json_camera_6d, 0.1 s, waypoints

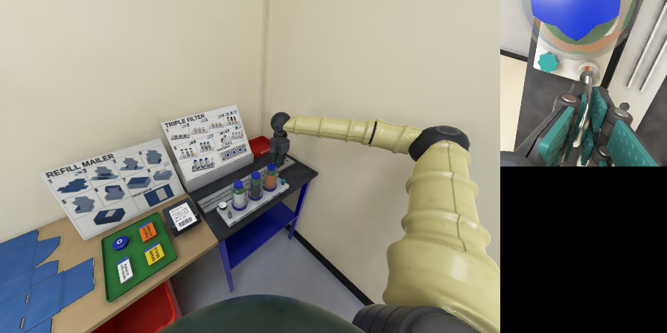R 150 -19 867, 8 73 67, -62 -49 61, 7. Base. Head -16 39. Camera 1465, 0 -78 -63
{"arm": {"position": [0.150, -0.019, 0.867], "rotation": [-0.783, 0.465, -0.412, -0.616, -0.494, 0.613], "gripper": 0.007}, "base": [0.000, 0.000, 0.000], "head": [-0.286, 0.679]}

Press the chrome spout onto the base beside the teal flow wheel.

{"arm": {"position": [0.150, -0.013, 0.872], "rotation": [-0.783, 0.465, -0.413, -0.616, -0.494, 0.613], "gripper": 0.000}, "base": [0.000, 0.000, 0.000], "head": [-0.279, 0.680]}
